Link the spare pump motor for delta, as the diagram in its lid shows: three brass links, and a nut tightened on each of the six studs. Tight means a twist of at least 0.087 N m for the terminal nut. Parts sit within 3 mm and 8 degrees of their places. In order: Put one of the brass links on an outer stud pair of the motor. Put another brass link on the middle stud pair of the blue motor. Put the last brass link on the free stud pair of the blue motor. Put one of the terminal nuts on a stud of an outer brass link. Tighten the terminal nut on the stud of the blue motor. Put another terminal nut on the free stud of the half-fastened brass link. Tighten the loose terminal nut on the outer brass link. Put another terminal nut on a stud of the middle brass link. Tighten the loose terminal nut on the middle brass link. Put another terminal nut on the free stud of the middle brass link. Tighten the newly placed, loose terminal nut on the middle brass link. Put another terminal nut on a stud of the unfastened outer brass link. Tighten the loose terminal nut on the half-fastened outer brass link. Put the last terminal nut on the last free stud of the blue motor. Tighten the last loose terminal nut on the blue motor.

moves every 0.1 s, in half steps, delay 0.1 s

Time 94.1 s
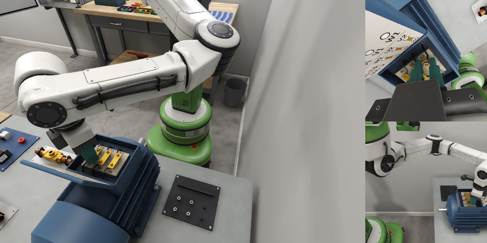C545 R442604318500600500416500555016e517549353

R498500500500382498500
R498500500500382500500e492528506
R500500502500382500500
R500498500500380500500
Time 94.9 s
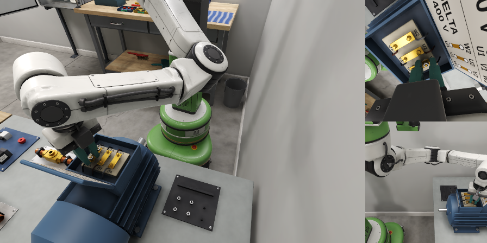C545 R442604318500600500460500408016e512563357

R500498500500400500500
R500500500500444498500
R500500500500482498500
hold
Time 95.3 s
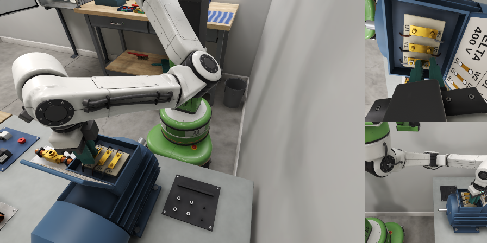C545 R442604318500600500506500400016e510568358

hold
R500498502498500500484
hold
hold
R500500500
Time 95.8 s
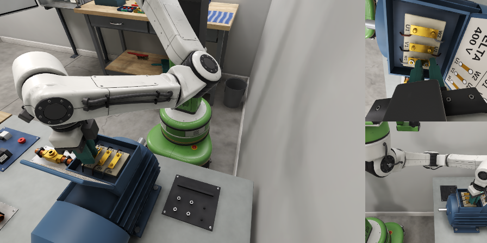C545 R442604318500600500506499400010e510568359

hold
hold
R498500500500518500500e513472489
R498500500500564500500e529426474
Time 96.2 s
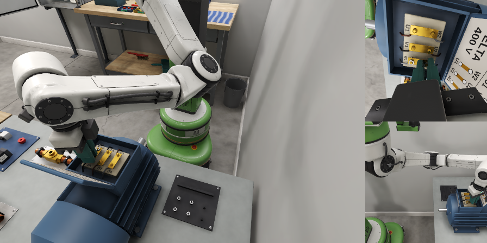C545 R442604318500600500505500400009e511566358

R500500500500602500500e529422476
R500500500500616500500
R500500502500618500500e509460487
R500500502500618500500
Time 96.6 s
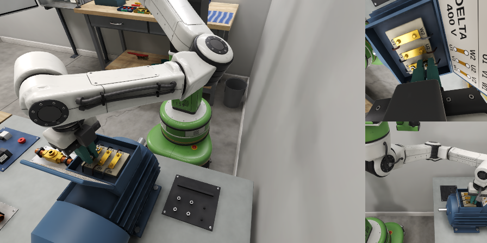C545 R442604318500600500438500422009e516553354

R500500502500620500500
R500500502500620500500e501468490
R500500502500618498500
R500500502500618498500
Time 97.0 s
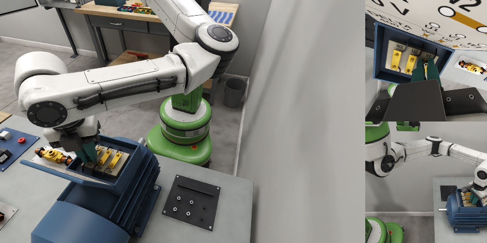C545 R442604318500600500400500508009e517546352

R500500502500618500500e500474492
R500500502502616500500
R500500502500614500500
R500500500500616500500
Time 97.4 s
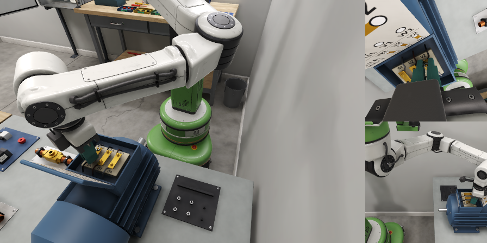C545 R442604318500600500441500581009e517542351

R500500500500618500500
R500498500500620498500
R500498500500620500500
R500498500500618500500
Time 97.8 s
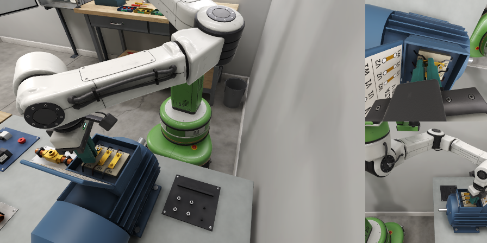C545 R442604318500600500513500599009e517539350

R500498500500618500500e502478496
R500498500500618500500
R500498500500618500500
R500498500500620500500e500480496
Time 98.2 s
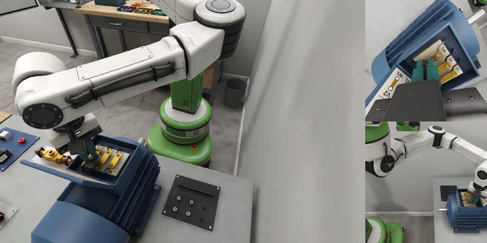C545 R442604318500600500584500554009e517535349

R500498500500620500500
R500498500500618500500
R500498500500604500500
R500498500500562500500
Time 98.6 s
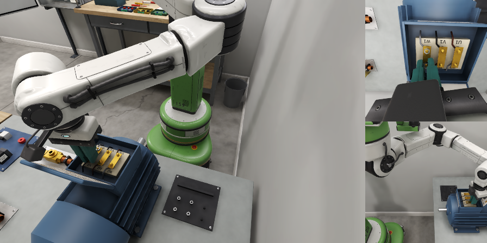C545 R442604318500600500596500471009e517533349

hold
hold
hold
hold
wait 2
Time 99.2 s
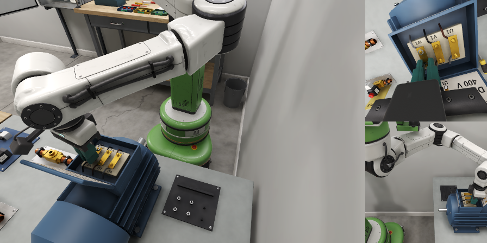C545 R442604318500600500589500455009e517532349

hold
R500496500500500500510
R500496500500500500507
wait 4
R500500502500486500500
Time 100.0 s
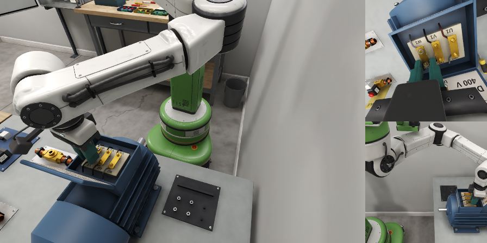C545 R442604318500600500589500455016e517532349

R500500502500442500500
R500500500500402500500
R500500500500384500500
R502500500500382500500e500518504
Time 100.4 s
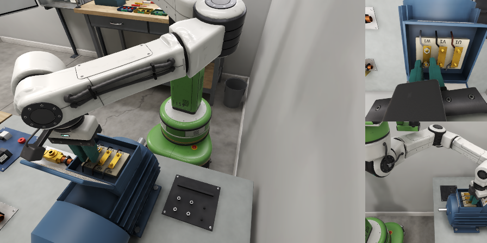C545 R442604318500600500599500514016e517536350

R502500500500382500500
R500500500500382500500
R500500502500380498500e500518504
R500500502500380498500
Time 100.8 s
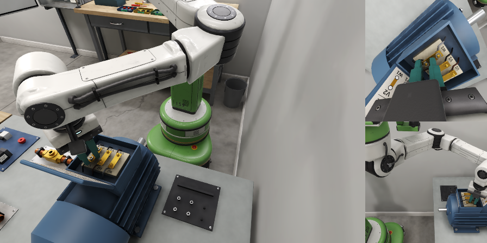C545 R442604318500600500553500585016e517540351

R500498502500382500500
R500500500500382500500e500520506
R500500500500382500500
R498500500500382498500
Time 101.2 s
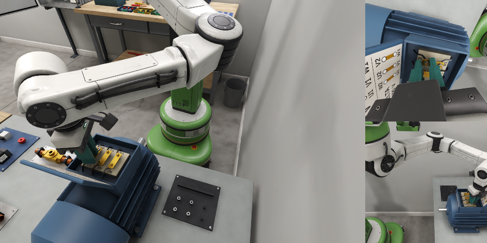C545 R442604318500600500470500595016e517545352

R498500502500380500500e496526506
R498498500500380500500
R500498500500382500500
R500500500500382500500e492528506
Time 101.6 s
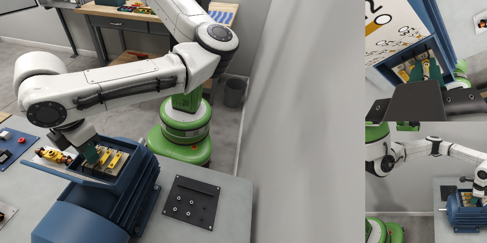C545 R442604318500600500407500538016e516551353

R500500500500382500500
R500500502500380500500
R500498500500380498500e490532509
R500498500500382498500
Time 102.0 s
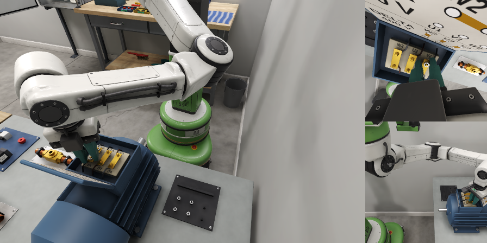C545 R442604318500600500417500444016e514558355

R498500500500382500500e486532509
R498500500500382500500
R500500500500382500500
R500500500500396500500e487532513
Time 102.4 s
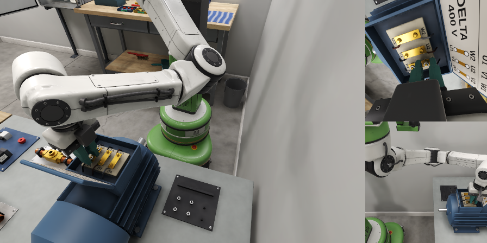C545 R441604318500600500479500402016e511566358

R500500500498438500500
hold
hold
R500498500500500500484
